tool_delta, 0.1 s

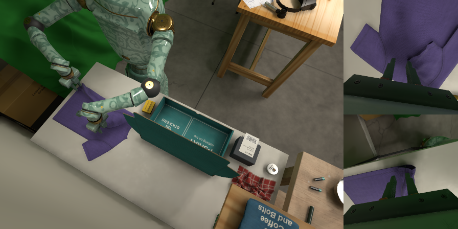R -547 1031 618, 0 100 0, 48 0 88, 25. L -358 1024 351, -4 100 -7, 46 8 88, 29. Base. Camera 1864, 2 92 39, 100 -2 0

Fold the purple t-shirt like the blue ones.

R500509516500500500500 L500500500 B500500500
